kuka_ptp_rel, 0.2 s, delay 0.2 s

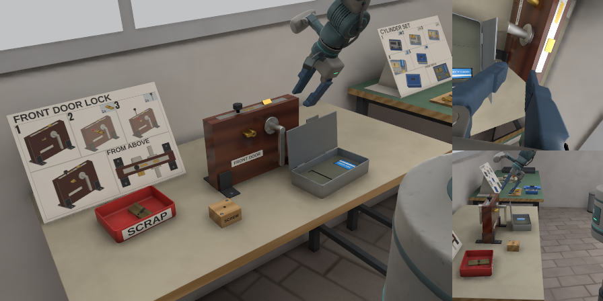R joints 23 44 101 71 20 -2, 683 -188 1025, 54 12 -83, 84 3 55, 37. Torso joints 326. Camera -143 516 1379, 79 -43 -44, -51 -86 -7

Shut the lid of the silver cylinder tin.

PTP_REL {A1 0.09, A2 0.56, A3 0.02, A4 2.03, A5 -0.02, A6 -2.20}
GRIP(40.3)
